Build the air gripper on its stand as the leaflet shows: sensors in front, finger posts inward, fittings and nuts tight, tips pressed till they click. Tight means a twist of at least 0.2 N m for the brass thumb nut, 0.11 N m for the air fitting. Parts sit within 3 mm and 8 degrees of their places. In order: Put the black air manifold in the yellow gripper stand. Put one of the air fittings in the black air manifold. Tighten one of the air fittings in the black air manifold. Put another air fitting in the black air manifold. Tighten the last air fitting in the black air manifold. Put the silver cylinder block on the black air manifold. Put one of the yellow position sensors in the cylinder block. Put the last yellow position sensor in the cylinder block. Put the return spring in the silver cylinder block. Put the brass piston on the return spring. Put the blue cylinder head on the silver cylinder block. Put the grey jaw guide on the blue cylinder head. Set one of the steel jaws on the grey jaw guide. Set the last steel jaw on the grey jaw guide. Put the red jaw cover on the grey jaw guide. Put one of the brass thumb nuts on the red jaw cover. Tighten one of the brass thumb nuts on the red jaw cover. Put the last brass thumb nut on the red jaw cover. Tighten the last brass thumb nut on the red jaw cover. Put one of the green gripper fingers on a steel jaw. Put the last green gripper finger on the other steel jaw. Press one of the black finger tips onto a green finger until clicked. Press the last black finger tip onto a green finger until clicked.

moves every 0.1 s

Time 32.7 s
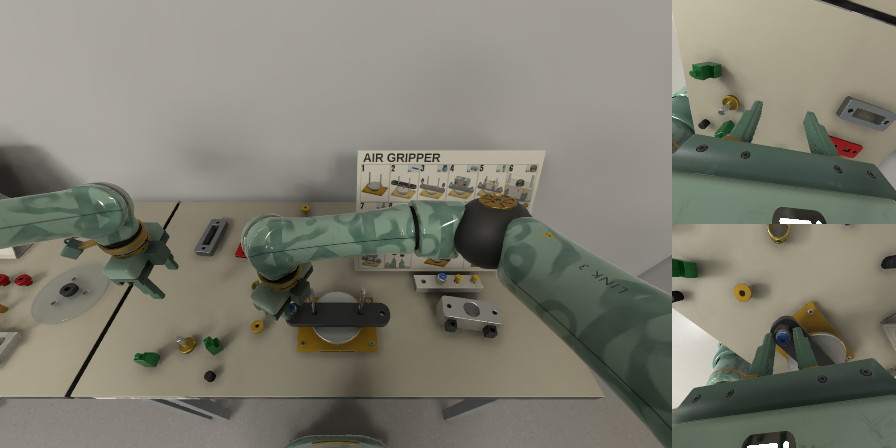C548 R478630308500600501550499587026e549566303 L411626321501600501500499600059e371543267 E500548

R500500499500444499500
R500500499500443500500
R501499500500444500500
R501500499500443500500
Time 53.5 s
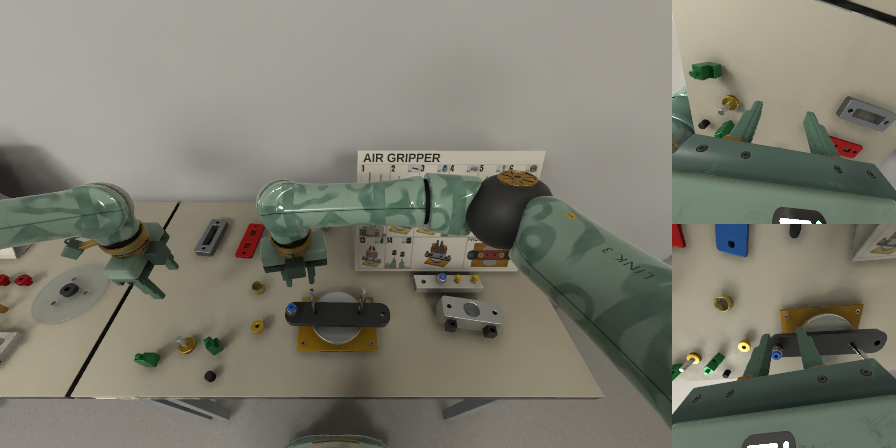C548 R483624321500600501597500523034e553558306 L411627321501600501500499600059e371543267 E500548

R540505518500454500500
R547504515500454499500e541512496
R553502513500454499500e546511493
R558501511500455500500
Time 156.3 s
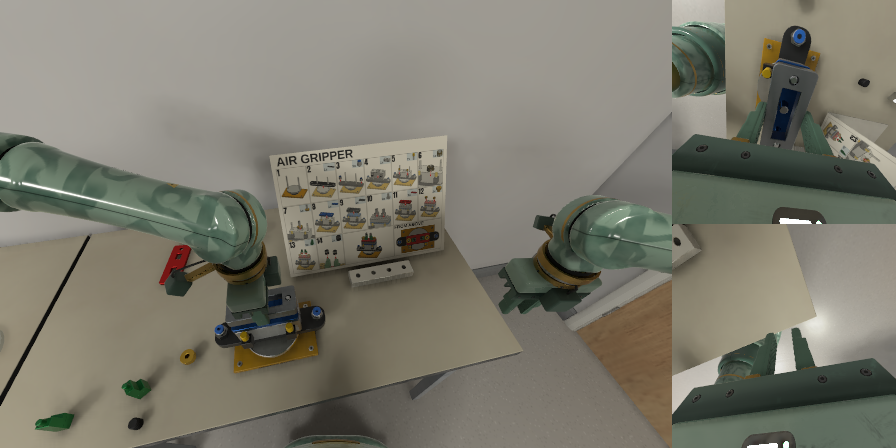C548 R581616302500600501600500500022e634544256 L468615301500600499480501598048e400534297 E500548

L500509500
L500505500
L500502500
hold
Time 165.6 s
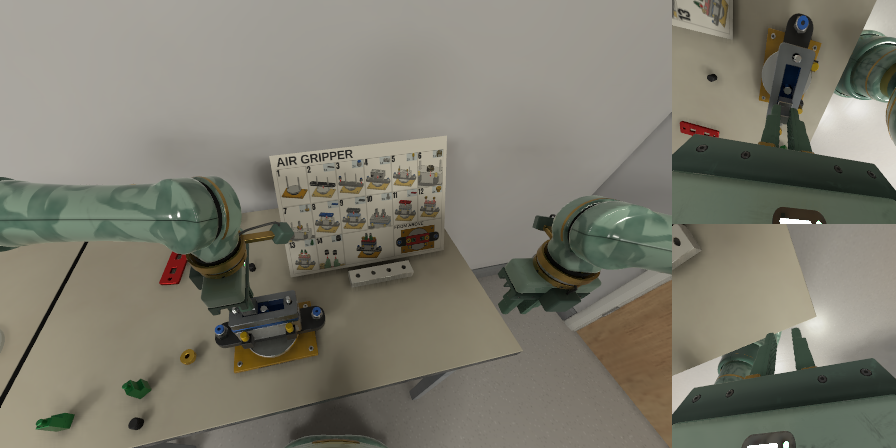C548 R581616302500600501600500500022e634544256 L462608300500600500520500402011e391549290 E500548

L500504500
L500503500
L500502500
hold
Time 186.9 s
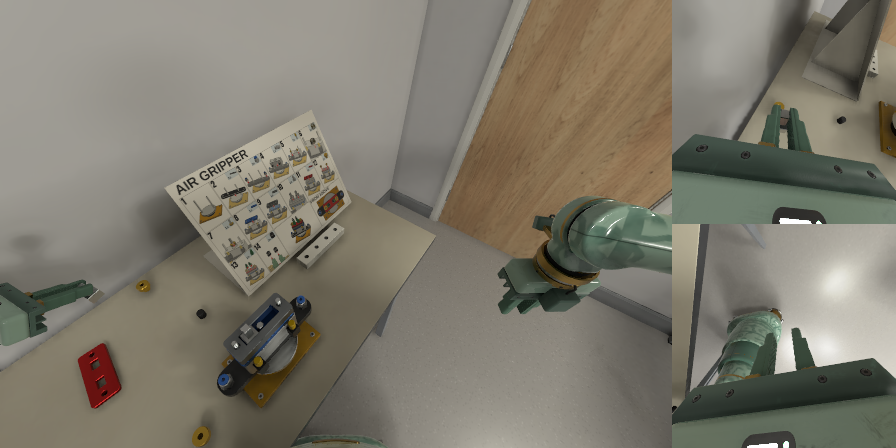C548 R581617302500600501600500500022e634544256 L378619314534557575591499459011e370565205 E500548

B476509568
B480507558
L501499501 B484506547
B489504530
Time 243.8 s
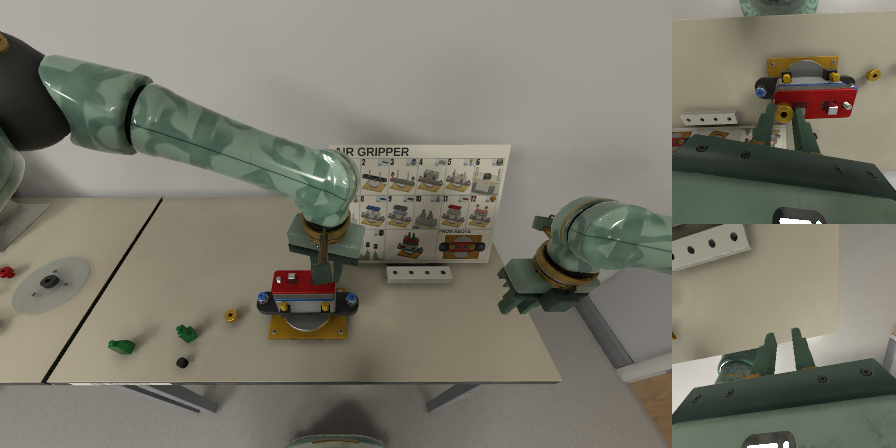C548 R581617302500600501600500500022e634544257 L497608313500600499403500526025e431523306 E500548

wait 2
L499500500500501500500
L499500500500507500500
L499500500500516500500
L499500500500532500500
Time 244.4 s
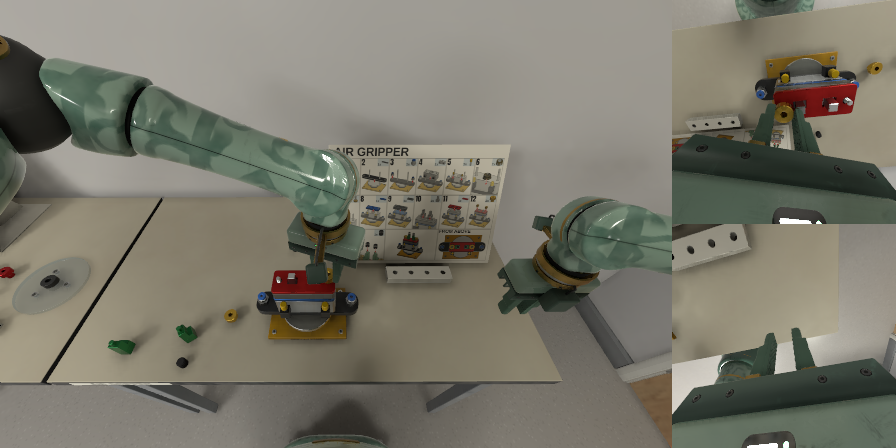C548 R581617302500600501600500500022e634544257 L497608313500600499406500533025e430524306 E500548

L499500500500547500500
L499500500500555500500
L500500500500557500500
L500500499500557500500
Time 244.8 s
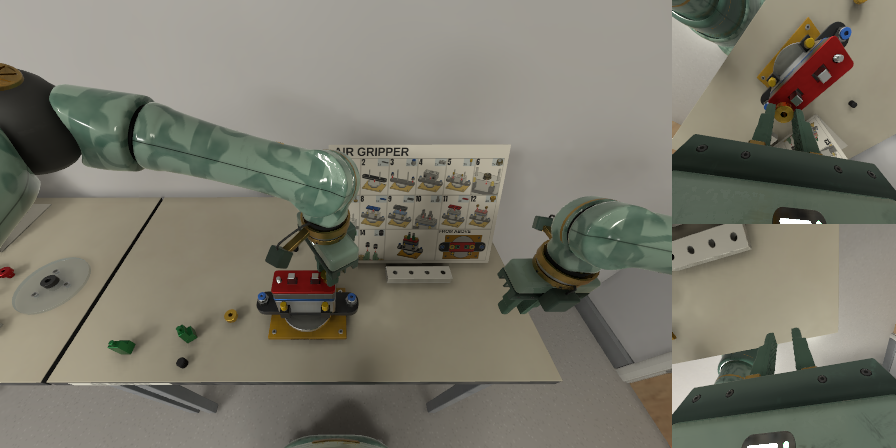C548 R581617302500600501600500500022e634544256 L497608313500600500457500590025e428531307 E500548

L500500499500557500500
L500500499500556500500
L500500499500556500500
L500500499500556500500e494521499
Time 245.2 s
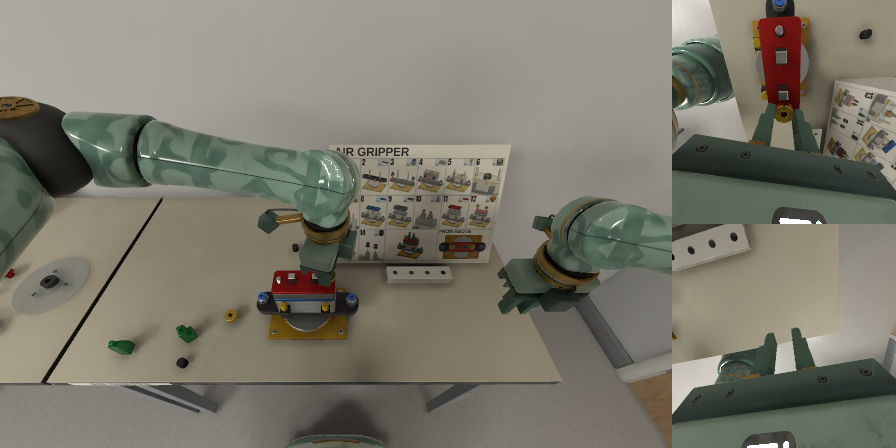C548 R581617302500600501600500500022e634544256 L497608313500600500537500593025e426538307 E500548

L500500498500557500500
L500500498499556500500
L500500498499557500500
L500500498499557500500
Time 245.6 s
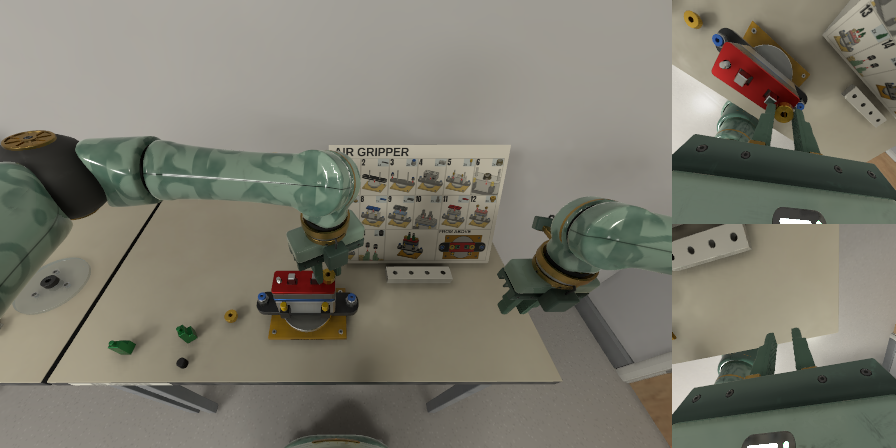C548 R581617302500600501600500500022e634544256 L497608313500600500594500534025e424547306 E500548

L499500498500556500500
L499500498500557500500
L499500498500557500500e499520497
L499500498499557500500
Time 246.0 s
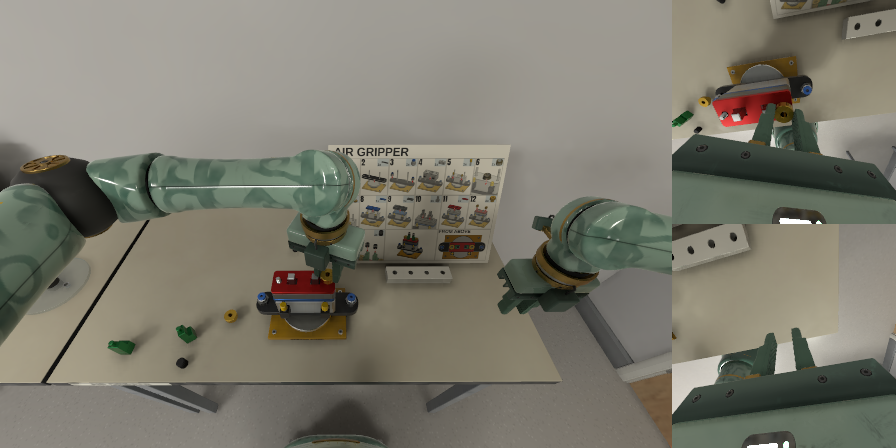C548 R580617302500600501600500500022e634544256 L497608313501600500589499454025e424554305 E500548

L499500498499556500500
L499500498500556500500
L498500498500553500500
L498500498500540500500
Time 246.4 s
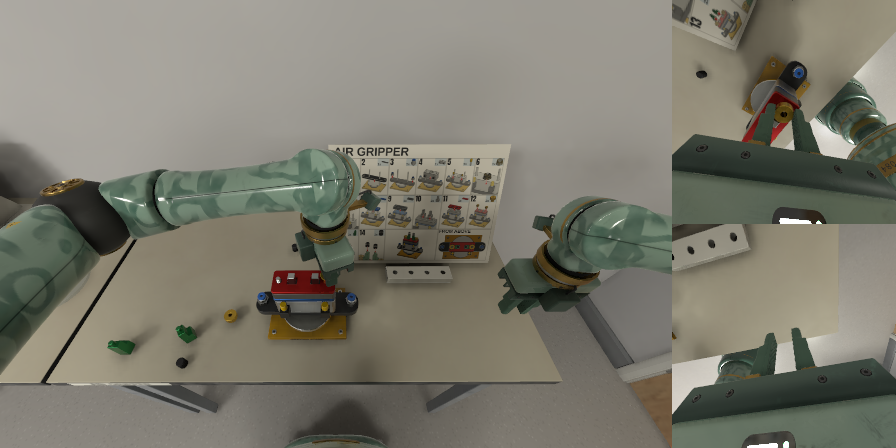C548 R580617302500600501600500500022e634544256 L497608313501600500527499404025e424560304 E500548

L498500498500525501500
L498500498500512501500
hold
hold
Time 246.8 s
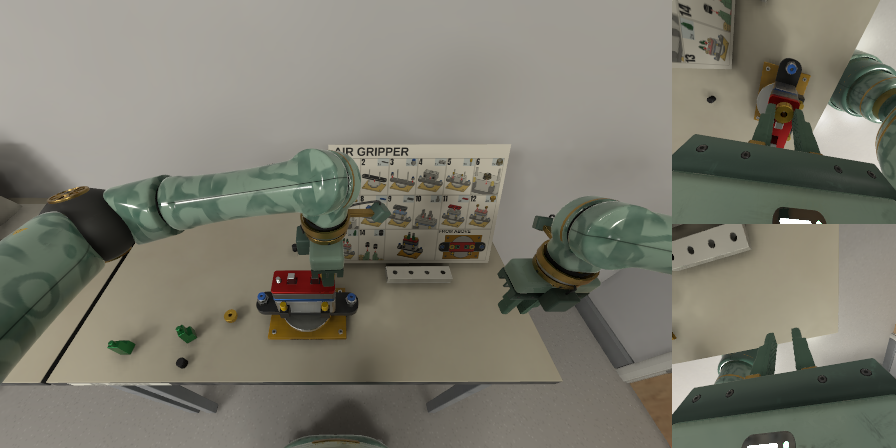C548 R580617302500600501600500500022e634544256 L497608313501600500504500400025e425562304 E500548

L498500498500499501514
L498500498500499501510
hold
L500499499500500500500
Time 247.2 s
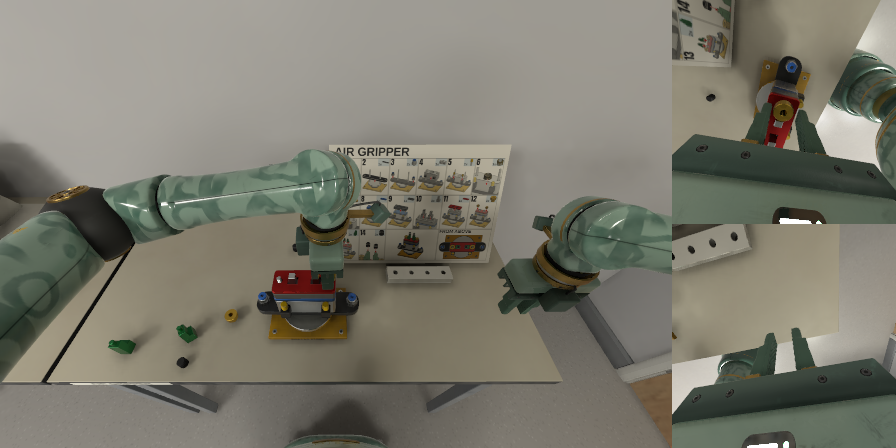C548 R581616302500600501600500500022e634544257 L497608313500600500505500400035e425562304 E500548

L501499500500498500500
L500499500500488500500
L500498499500475499500e499496501
L500498500500460499500
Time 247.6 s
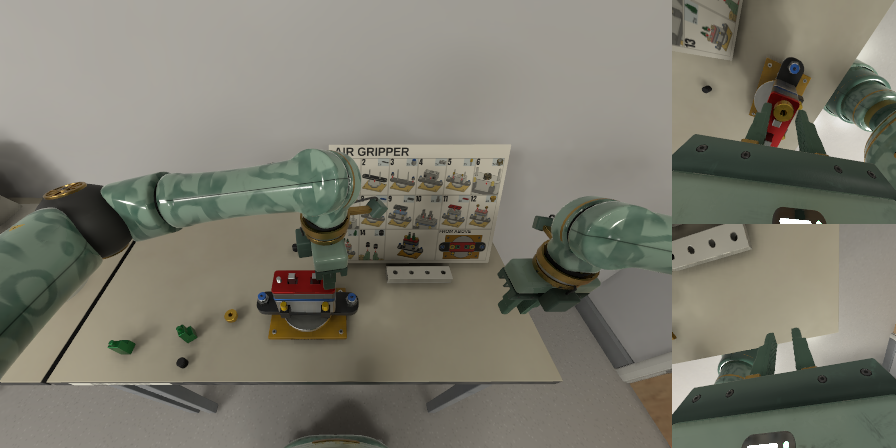C548 R581617302500600501600500500022e634544257 L497608313500600500517500401035e425561304 E500548

L501499500500450500500
L500500500500445500500
L500500499500444500500
L499499500500443500500
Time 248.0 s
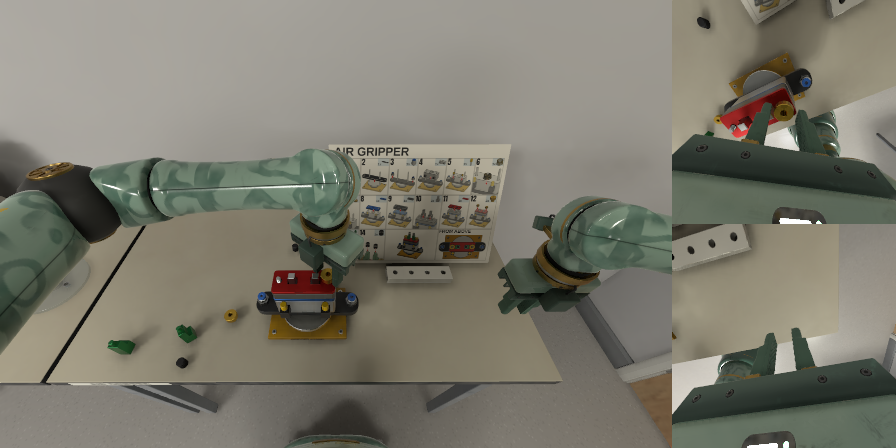C548 R581616302500600501600500500022e634544256 L497608313501600500584499446035e424554306 E500548

L500499500500443500500
L500499500500444500500
L500499500500444500500e499488501
L500499500500444500500
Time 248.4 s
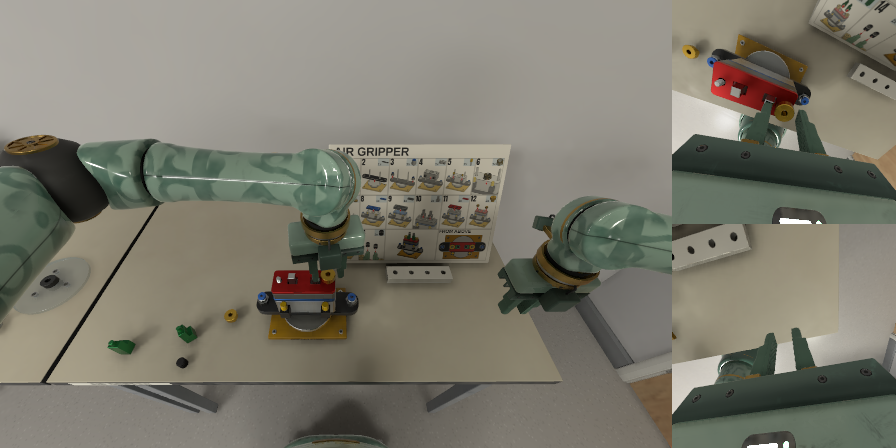C548 R581617302500600501600500500022e634544257 L497607313500600500596500527035e424547307 E500548

L499500499500444500500
L500500499500443500500
L500500499500443499500
L500499500500443500500
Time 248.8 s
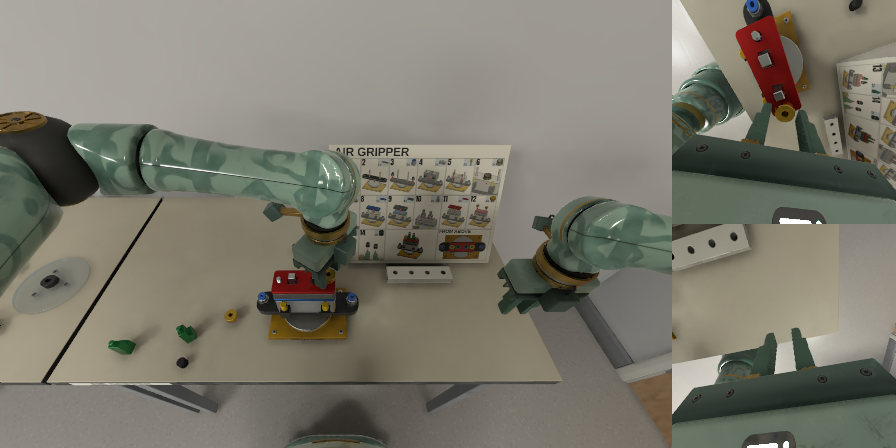C548 R581617302500600501600500500022e634544257 L497608313500600500545500589035e425540307 E500548

L499499500500444500500
L500499500500444500500
L500500499500445500500
L500500499500454500500
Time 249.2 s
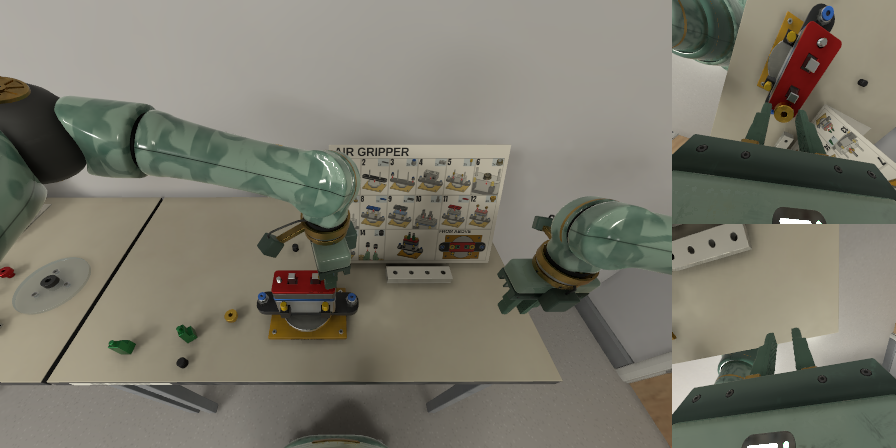C548 R581617302500600501600500500022e634544257 L497608313500600500465500594035e427532307 E500548

L500499499500466499500
L499499500500482499500
L499499500500494500500
hold
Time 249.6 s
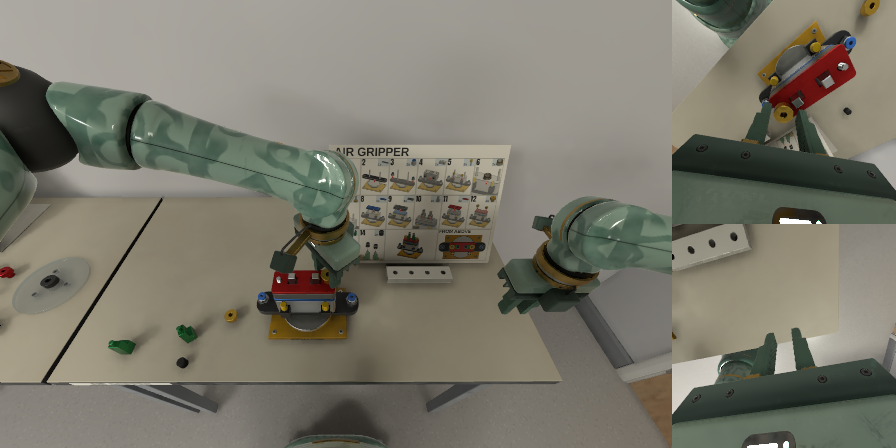C548 R581617302500600501600500500022e634544257 L496608313500600500437500578035e428530307 E500548

hold
L500500500500500500465
hold
hold
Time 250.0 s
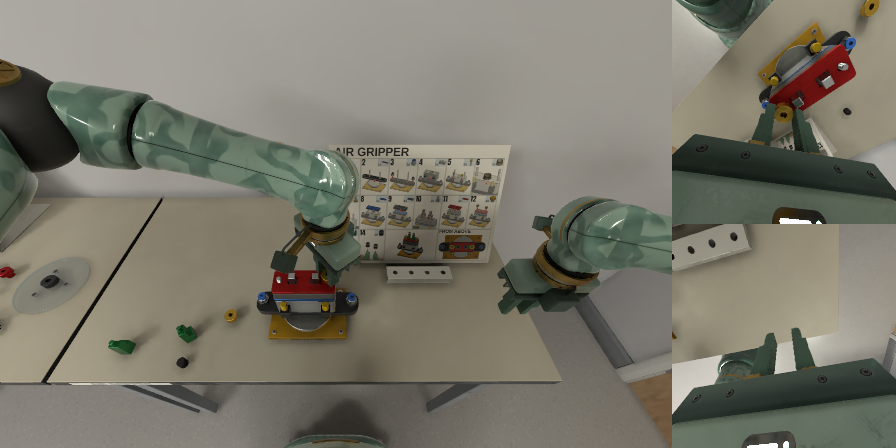C548 R581617302500600501600500500022e634544257 L496608313500600500437500578025e428530307 E500548

hold
L500500500500502500500
L500500500500508500500
L500500500500516500500
L500500499500532500500
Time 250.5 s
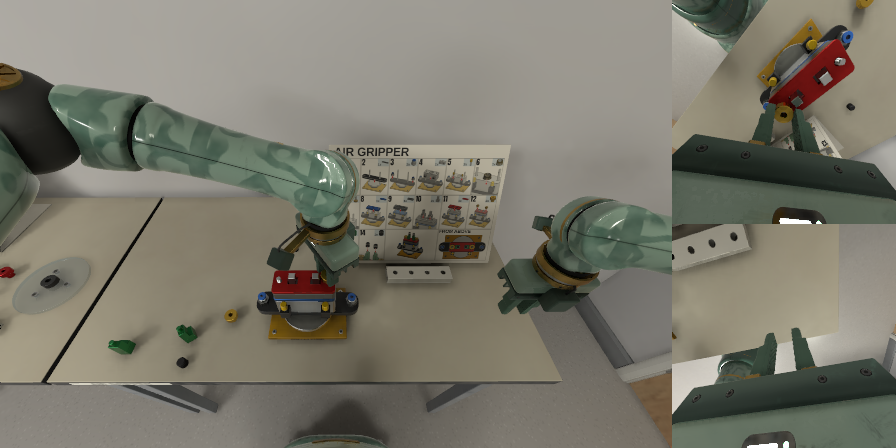C548 R581617302500600501600500500022e634544257 L496608313500600500447500585025e428531307 E500548

L500500499500548500500
L500500499500555500500
L500500499500556500500
L500500499500556500500
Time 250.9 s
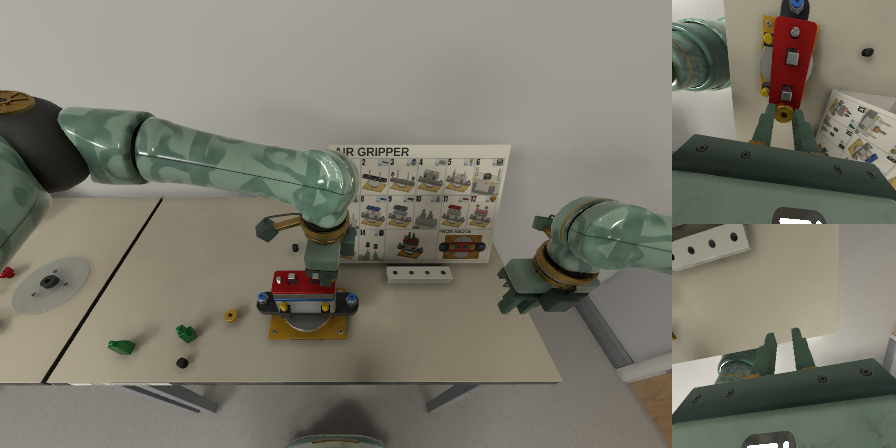C548 R581617302500600501600500500022e634544256 L496608313500600500509500600025e426537307 E500548

L500500498500556500500
L500500498500556500500
L500500498500556500500e498520499
L500500497500557500500
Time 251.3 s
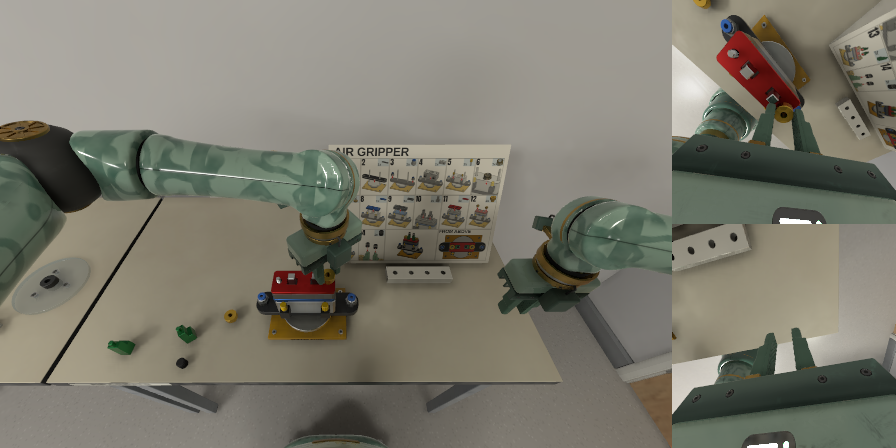C548 R581617302500600501600500500022e634544256 L496608313500600500585500552025e424544307 E500548

L500500497500557500500
L499500497499557500500
L499500497499557500500
L499500497499557501500
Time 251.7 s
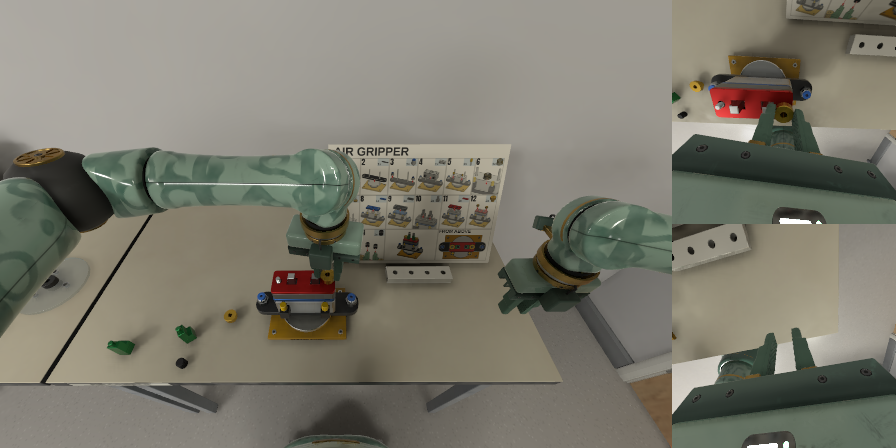C548 R580616302500600501600500500022e634544256 L497608313501600500596499472025e424551306 E500548

L498500497500555501500e501519497
L498500497500547500500
L498500497499540500500
L498500497499535501500
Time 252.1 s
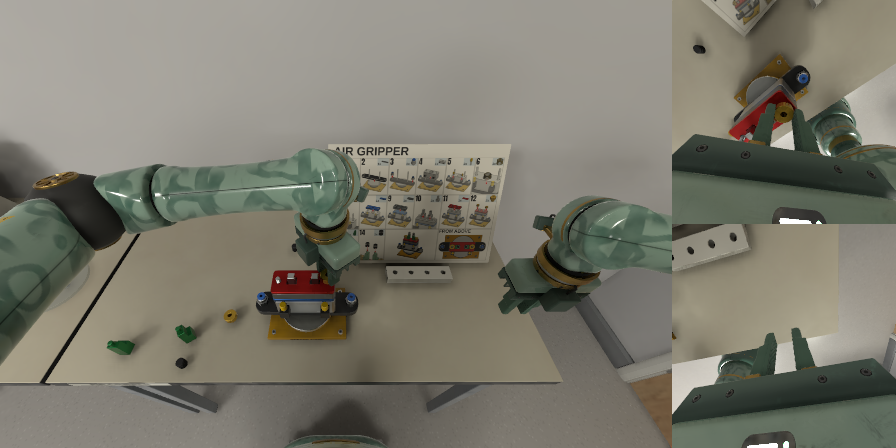C548 R580616302500600501600500500022e634544256 L497607313501600500555499417025e424558305 E500548

L498500498500531501500
L498500498500527501500
L498500498500523500500
L498500498499519500500
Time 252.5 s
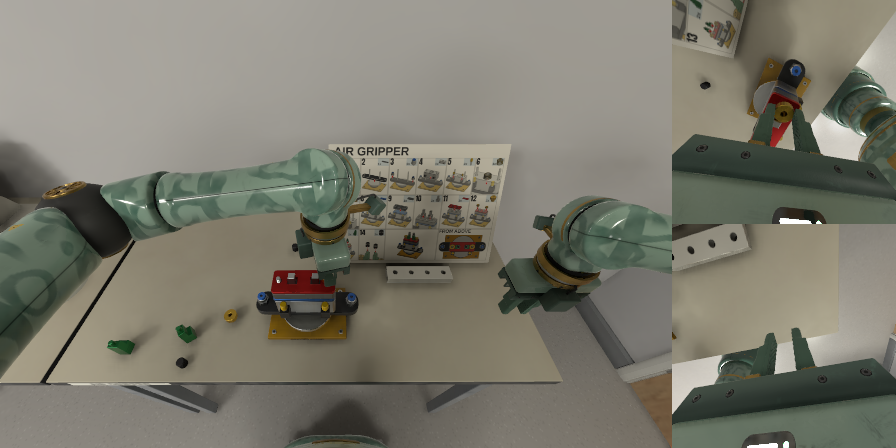C548 R580616302500600501600500500022e634544256 L497607313501600500519500402025e425561304 E500548

L498500498499516501500
L499500498500510501500
hold
hold
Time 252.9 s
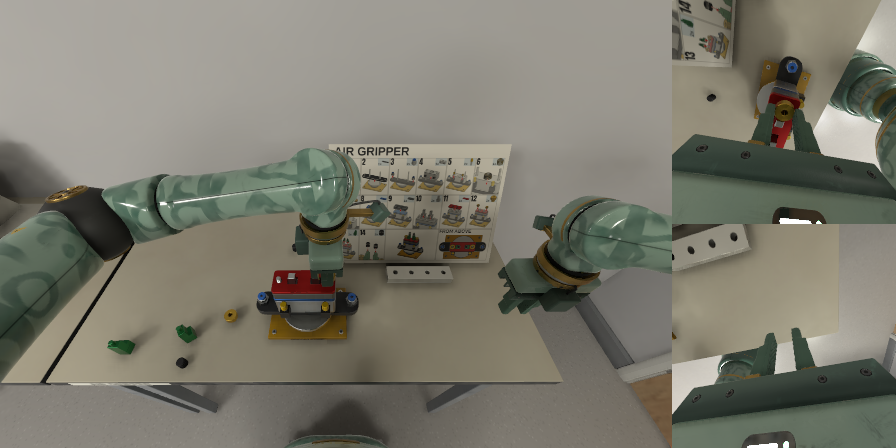C548 R581616302500600501600500500022e634544256 L496607313500600500505500400026e425562304 E500548

L500500498500501500515
L500500498500501500511
L500498499
L499491499500499500500
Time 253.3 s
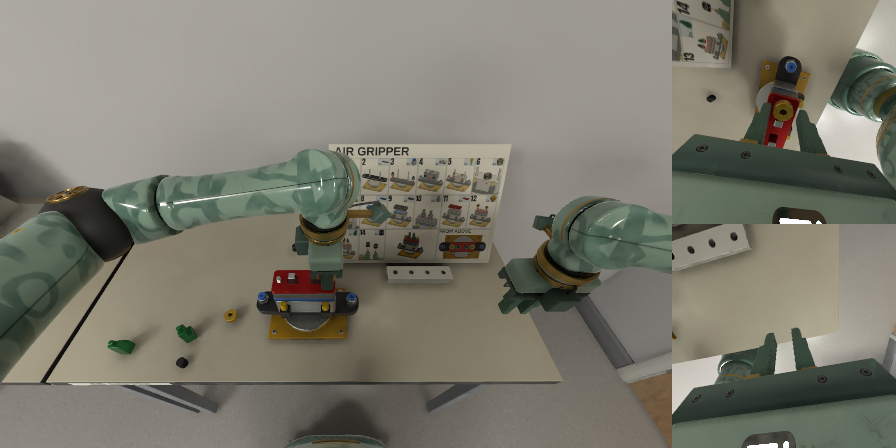C548 R581616302500600501600500500022e634544256 L496607313500600500504500400037e425562304 E500548

L497483499500498500500
L491476499500492500500
L484474499500484500500
L476481499500470500500
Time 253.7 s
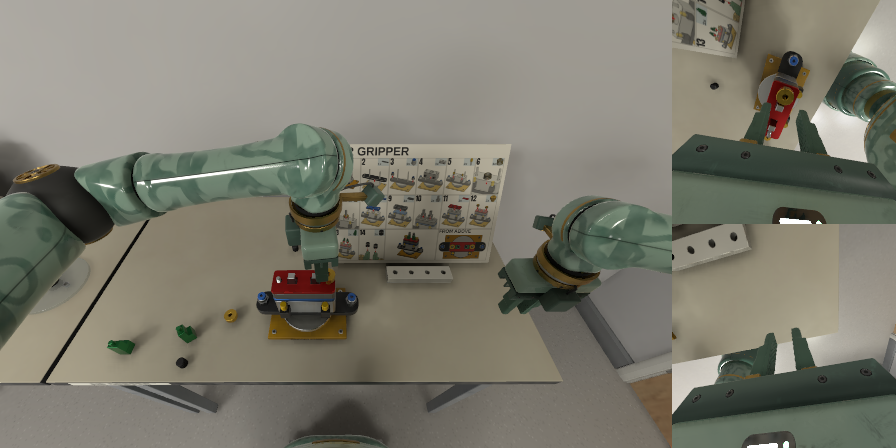C548 R581616302500600501600500500022e634544256 L493599313500600500516500401037e421553305 E500548

L470491498499458500506
L468498497499453500500e469486491
L469501498500452500500e470489489
L471504498500451500500
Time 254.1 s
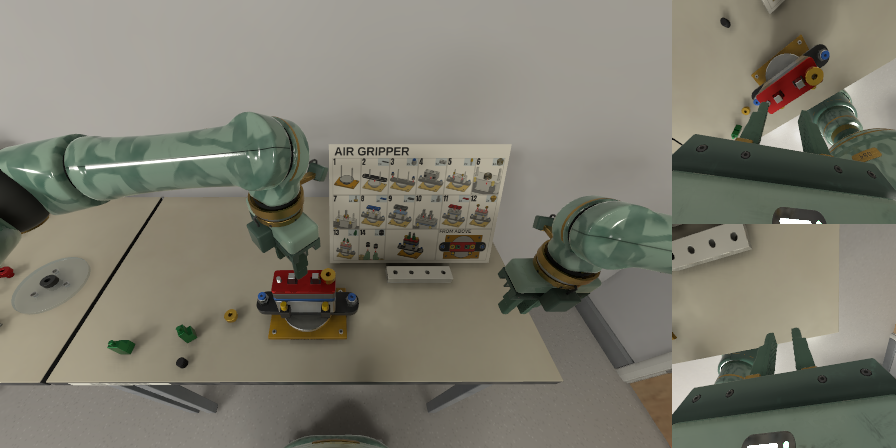C548 R581616302500600501600500500022e634544256 L480597312501600500572500431043e408547301 E500548

L471505498499451500500
L471507498499451500500
L471509498500451500500
L471511498500451501500
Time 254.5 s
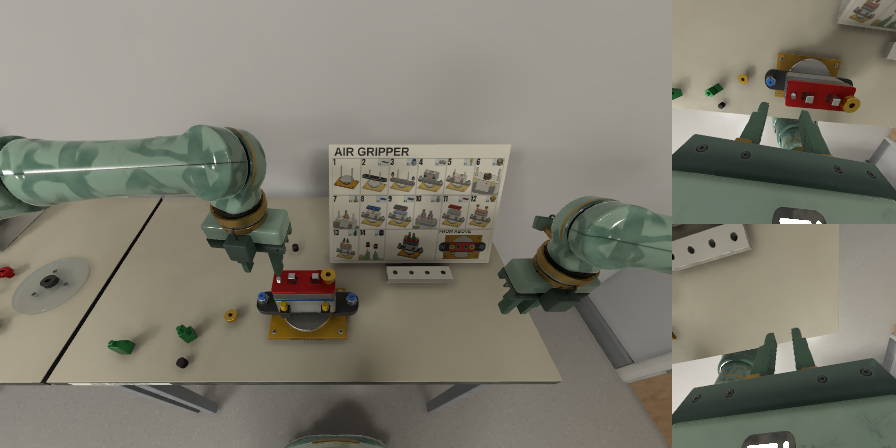C548 R581617302500600501600500500022e634544256 L468600311501600500600499497043e397543295 E500548

L471512497500451501500
L471515498500452500500
L470519498500452500500
L469525497500452500500
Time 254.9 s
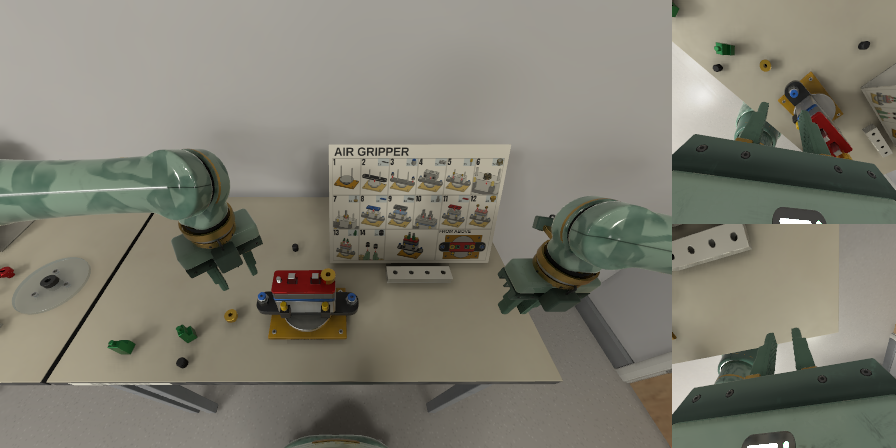C548 R581616302500600501600500500022e634544256 L455607311501600500577499564043e387543288 E500548

L470531497500453500500
L472541498500460500500
L475548499500469500500
L483547498500481500500
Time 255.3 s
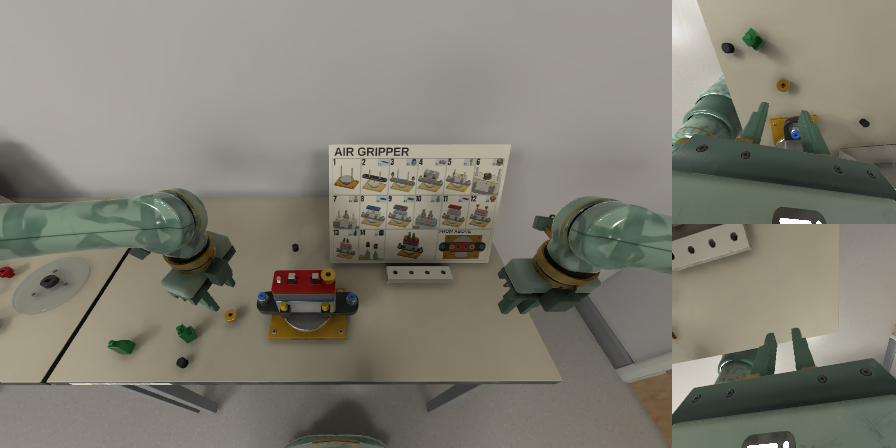C548 R581616302500600501600500500022e634544257 L444624310501600500528500596043e380550280 E500548

L492539499500492500500
L498526499
L500516499
L500508500501500500500
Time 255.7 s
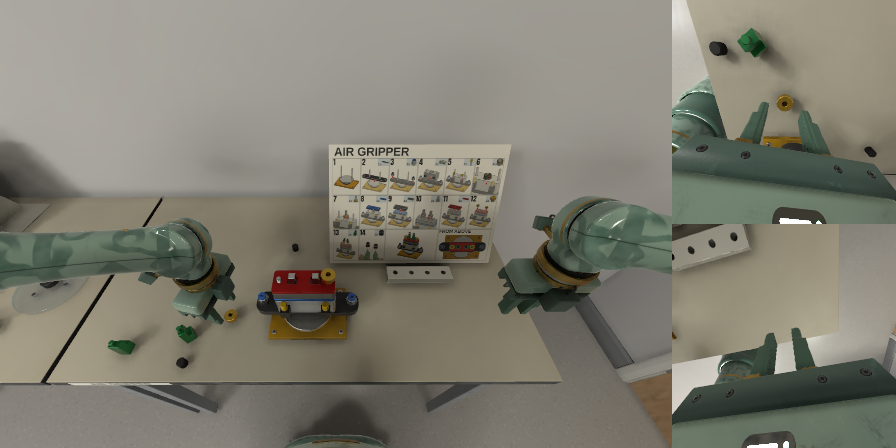C548 R581616302500600501600500500022e634544256 L442636309501600499521500598043e380556279 E500548

hold
hold
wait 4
L501500499
hold
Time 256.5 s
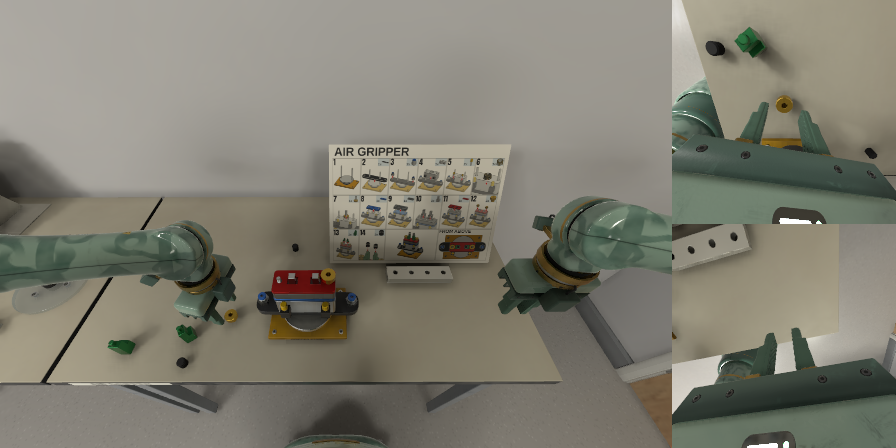C548 R581616302500600501600500500022e634544257 L442637310501600500521499598043e381557279 E500548

hold
L500499500
L500500500
L500505501
L501510501
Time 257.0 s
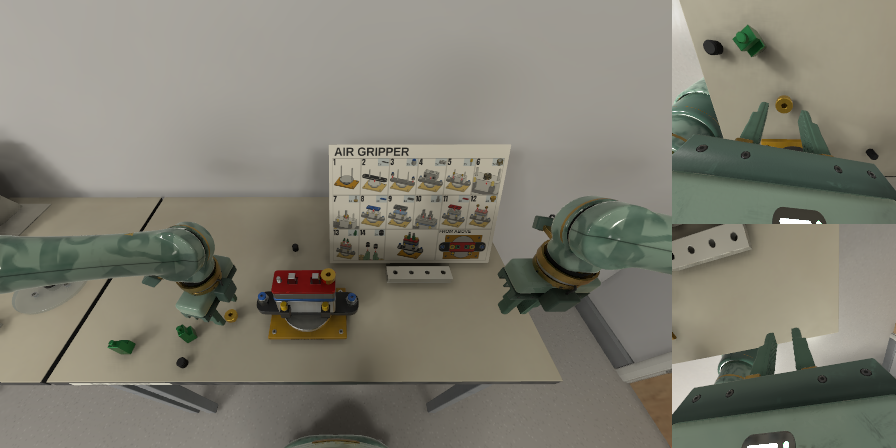C548 R581616302500600501600500500022e634544257 L442638310501600500521500598043e381557279 E500548

L501514500500500501500
L500515500
L500512500
L500507500
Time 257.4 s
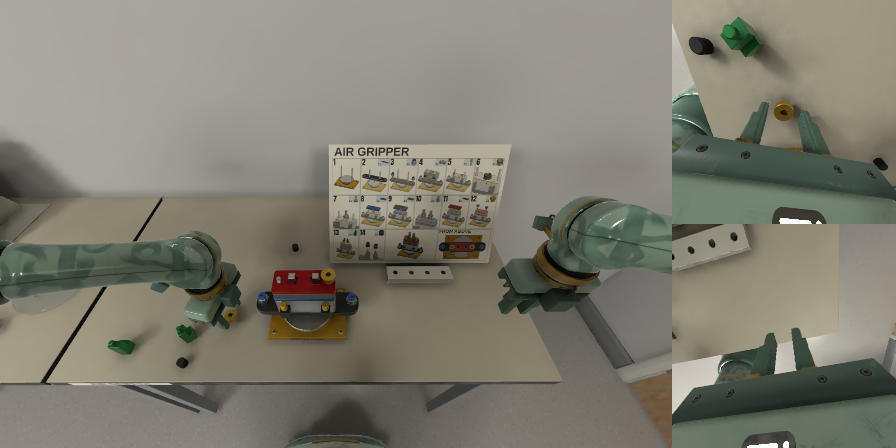C548 R581616302500600501600500500022e634544256 L442644310500600500521500598043e383560280 E500548

L499503500
hold
hold
L500500499500500500460
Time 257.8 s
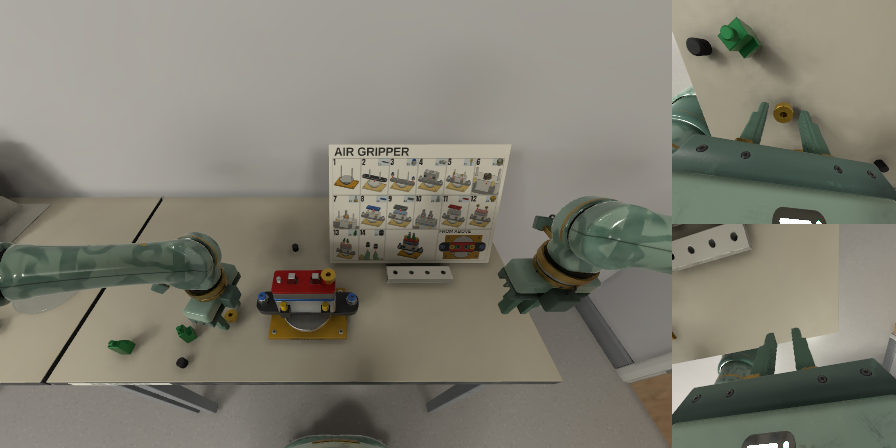C548 R581616302500600501600500500022e634544257 L442645310500600500521500598043e383561280 E500548

L500500499500500500460
L500500500500500500460
hold
hold
hold
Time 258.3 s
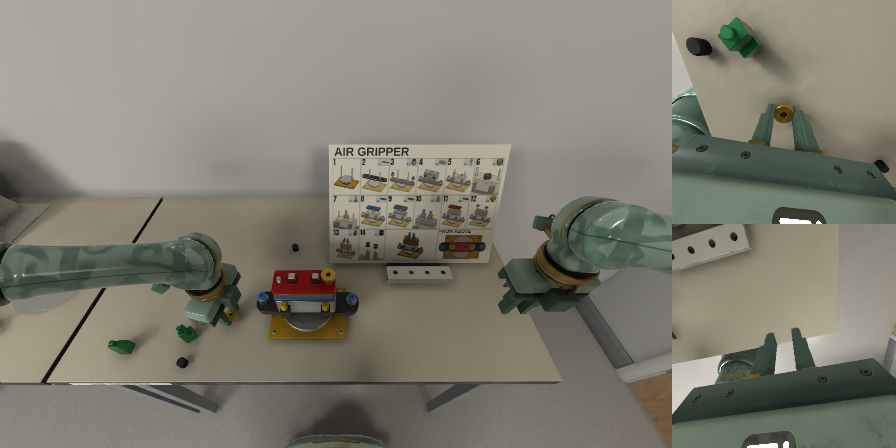C548 R581616302500600501600500500022e634544257 L442645310500600500521500598025e383561280 E500548

L500493499
L501486499
L503476495500498500500
L506468489500493500500
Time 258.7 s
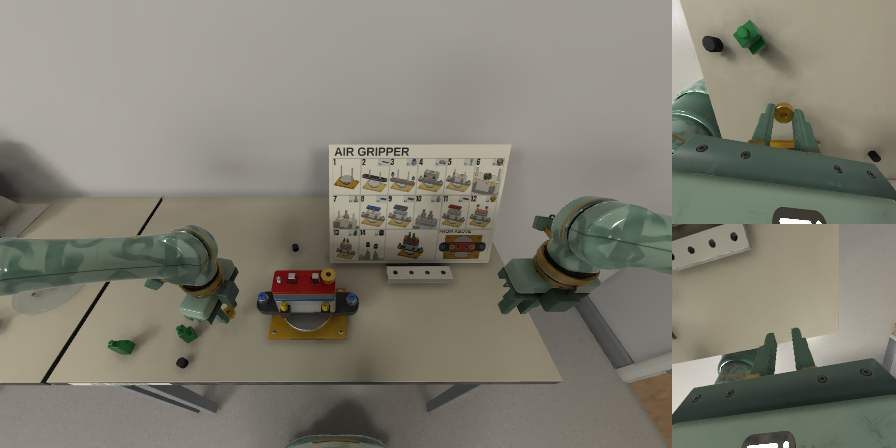C548 R581616302500600501600500500022e634544256 L443639309500600500520499598025e382558279 E500548

L513462481500483500500
L520457476499472500500
L525456478499462500500
L527459484499455500500
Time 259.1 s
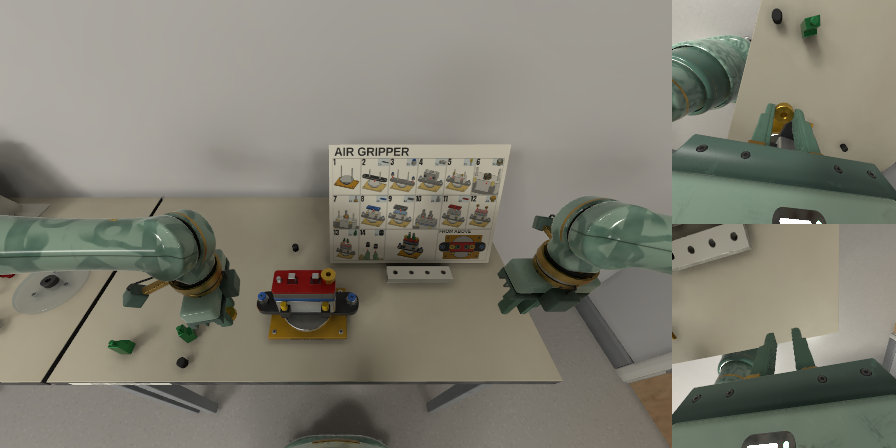C548 R581616302500600501600500500022e634544257 L451620300500600501474499597026e382550282 E500548

L528462492499451500500
L528464499499450500500
L527467507499451500500
L527470514500451500500
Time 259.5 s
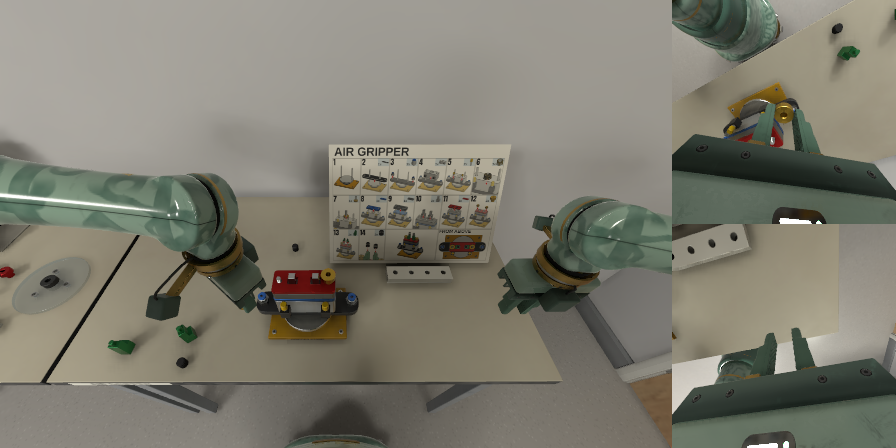C548 R581616302500600501600500500022e634544257 L463605301499600499417500555026e391538291 E500548

L528474522500452500500
L526481527500457500500
L520494526500469500500
L513506521501482499500
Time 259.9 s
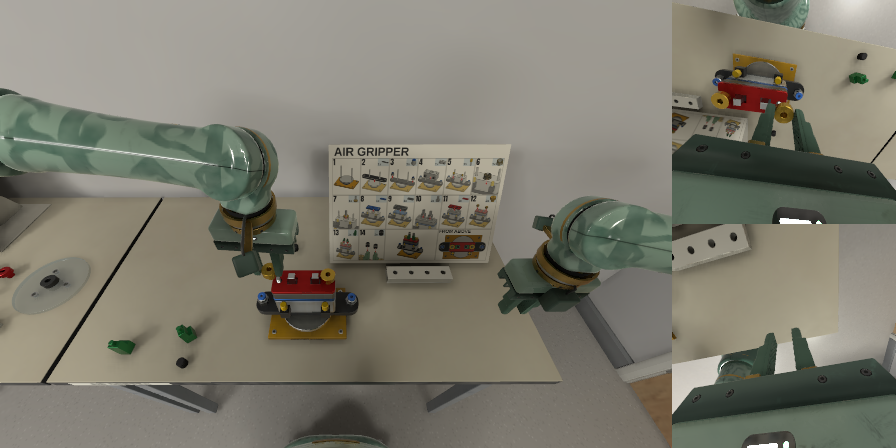C548 R580617302500600501600500500022e634544256 L472600311499600498400499504025e403528298 E500548

L506512511501493499500
L501511503
L500506499
L500502499500500500500
